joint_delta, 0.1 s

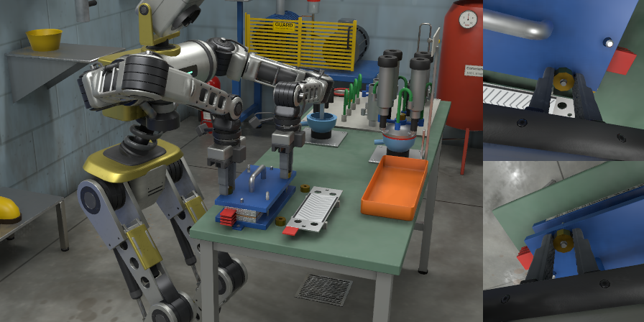R joints 110 24 -118 125 -84 64 -94, 310 -67 59, -1 0 -100, -15 99 0, 24. L joints 69 35 -73 117 76 -101 94, 369 106 59, 0 0 -100, -28 96 0, 25. Torso joints 323. Base. Camera 1244 -1232 708, -57 74 -36, 80 61 0

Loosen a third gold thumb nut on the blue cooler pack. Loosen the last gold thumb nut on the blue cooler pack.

R502496498498500501626515 L506502493501503506377515 B500500500
